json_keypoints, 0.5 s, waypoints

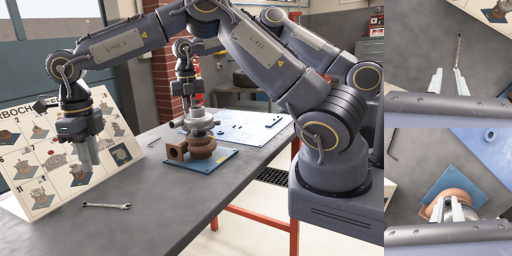R 542 62 137, 0 1 -100, -71 -71 0, 14. L 509 480 138, 0 -1 -100, 43 -90 1, 22. Base. Camera -55 775 394, 61 -73 -32, -78 -61 -10
{"right": {"points": [541.8, 61.3, 256.9, 553.6, 73.9, 137.0, 529.7, 50.1, 136.8]}, "left": {"points": [508.5, 481.2, 258.4, 517.8, 461.6, 138.6, 499.7, 499.3, 138.3]}, "base": [0.0, 0.0, 0.000]}

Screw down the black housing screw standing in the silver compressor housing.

{"right": {"points": [544.5, 68.5, 257.1, 541.5, 81.5, 137.1, 547.4, 55.6, 137.1]}, "left": {"points": [509.0, 481.0, 258.2, 518.3, 461.5, 138.3, 500.1, 499.2, 138.1]}, "base": [0.0, -0.1, 0.000]}
